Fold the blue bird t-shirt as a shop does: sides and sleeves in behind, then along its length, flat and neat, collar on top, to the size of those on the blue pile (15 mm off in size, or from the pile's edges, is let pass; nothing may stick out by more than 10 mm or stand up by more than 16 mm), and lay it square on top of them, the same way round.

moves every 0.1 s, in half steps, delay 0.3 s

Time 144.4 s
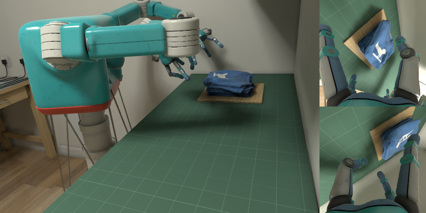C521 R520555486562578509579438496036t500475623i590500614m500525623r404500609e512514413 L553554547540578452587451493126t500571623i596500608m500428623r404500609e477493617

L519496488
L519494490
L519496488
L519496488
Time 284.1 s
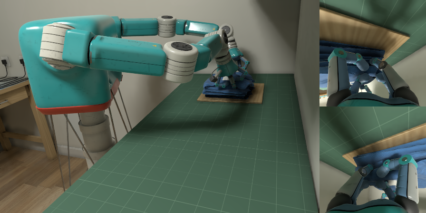C521 R567577493535591521502476597006t500500623i520500591m500519591r481500591e510531420 L583579528515587452576521561005t500499623i519500591m500481591r481500591e507519574

R495484493 L500488508504502501500
R495482493 L500486508504502501500
R494484490 L501486506505502503500
R491484488 L501484506505502503500
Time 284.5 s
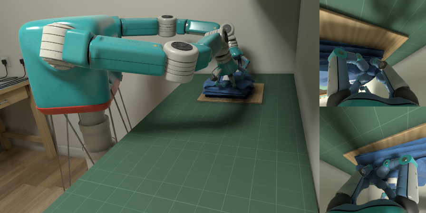C521 R567575492535591522502475597005t500500623i520500591m500519591r481500591e510531418 L584578528514588454576521561005t500499623i519500591m500481591r481500591e508518573

R489486483 L501484506505502503500
R489490483 L500482508506502501500
R489496483502500500500 L499480506506502501500
R488498483504500499500 L497480503505502503500
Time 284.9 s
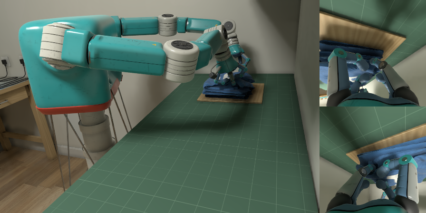C521 R566572490535591523501475597005t500500623i520500591m500519591r481500591e510530416 L584576530511589457577520561005t500499623i519500591m500481591r481500591e508516570

R484498482507500497500 L496480501507504504500
R483496484507500497500 L494478501507504504500
R483498486509500498500 L494476501507502504500
R486498489509498496500 L494478499505502503500
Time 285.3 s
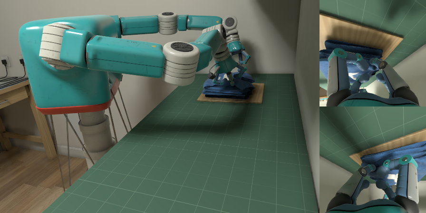C521 R564571486535591523501474597005t500500623i520500591m500519591r481500591e509531410 L584573532509591460577519560005t500499623i519500591m500481591r481500591e509515566

R486502489507498495500e492506472 L493476496505502503500
R485504494507500497500 L491476496507502504500
R484510496507500497500 L489476495507504504500
R486514497509498498500 L489476493505504503500
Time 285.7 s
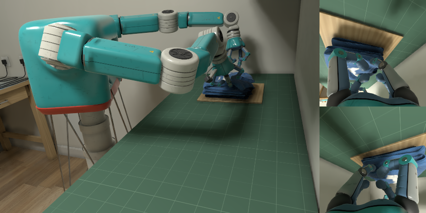C521 R560572483537588530500468595005t500500623i520500591m500519591r481500591e507534403 L583568532505594465578518559005t500499623i519500591m500481591r481500591e509512563

R488516497509498498500 L488476491506502501500
R488516499507500497500 L488474491508502502500
R487516501505500497500 L486474491507502504500
R492516500505500497500 L485476486505502503500
